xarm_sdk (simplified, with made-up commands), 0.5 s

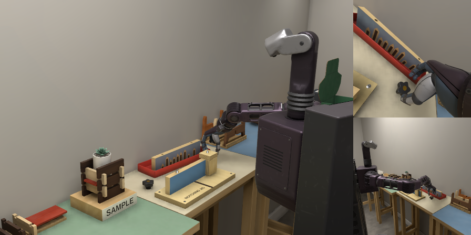R 608 -151 56, 2 -1 -100, 97 24 2, 46, tips 13 10 105, 20 68 106, 6 69 105, -8 34 56, -18 33 51. Base. Camera -636 802 641, 81 -51 -28, -53 -85 1
arm.set_servo_cartesian([607.6, -151.4, 56.3, 179.1, 0.6, 103.7])
arm.set_gripper_position(480)
arm.move_thumb(12.7, 10.4, 104.6)
arm.move_index(19.8, 68.4, 105.6)
arm.move_middle(5.6, 68.6, 104.9)
arm.move_ring(-7.9, 34.0, 55.6)
arm.move_little(-18.2, 32.9, 50.5)
base.move(0.0, 0.0, 0.0)

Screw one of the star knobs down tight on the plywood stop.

arm.set_servo_cartesian([609.8, -153.4, 46.3, 179.9, -0.4, 101.9])
arm.set_gripper_position(483)
arm.move_thumb(12.8, 10.0, 104.6)
arm.move_index(19.9, 68.5, 105.6)
arm.move_middle(5.6, 68.8, 104.9)
arm.move_ring(-7.9, 34.0, 55.8)
arm.move_little(-18.1, 32.9, 50.6)
base.move(-0.1, -0.1, 0.0)
